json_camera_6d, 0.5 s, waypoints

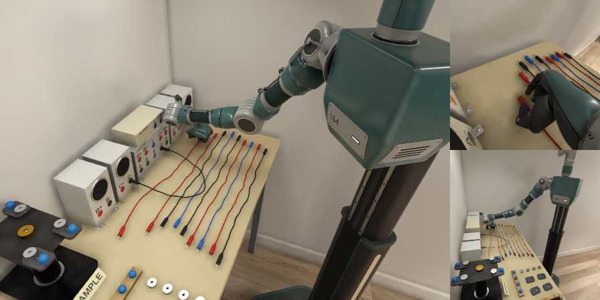R -110 -54 1324, -11 50 86, 99 -6 16, 12, tips 17 28 106, 17 66 108, 7 44 74, -10 40 66, -22 39 60. Base. Camera 776, 4 -80 -60
{"arm": {"position": [-0.110, -0.054, 1.324], "rotation": [-0.128, -0.867, 0.482, 0.986, -0.059, 0.156], "gripper": 0.012, "thumb": [0.017, 0.028, 0.106], "index": [0.017, 0.066, 0.108], "middle": [0.007, 0.044, 0.074], "ring": [-0.010, 0.040, 0.066], "little": [-0.022, 0.039, 0.060]}, "base": [0.000, 0.000, 0.000]}

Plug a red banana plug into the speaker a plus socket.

{"arm": {"position": [-0.111, -0.036, 1.336], "rotation": [-0.131, -0.866, 0.483, 0.985, -0.060, 0.159], "gripper": 0.013, "thumb": [0.017, 0.028, 0.106], "index": [0.017, 0.067, 0.107], "middle": [0.007, 0.043, 0.074], "ring": [-0.010, 0.041, 0.065], "little": [-0.022, 0.039, 0.060]}, "base": [0.000, 0.000, 0.000]}
